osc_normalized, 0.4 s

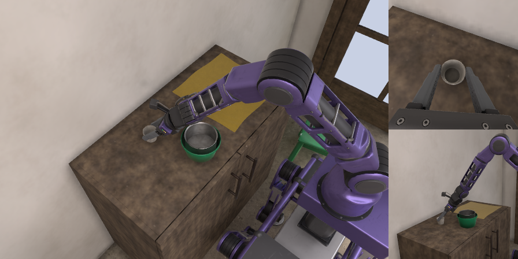R 198 -609 43, 18 -62 -76, -96 -28 1, 49. Camera 620 -56 964, -46 -39 -80, -64 76 0

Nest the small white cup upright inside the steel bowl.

[-0.077, 0.152, 0.361, -0.002, 0.001, -0.015, -0.13]
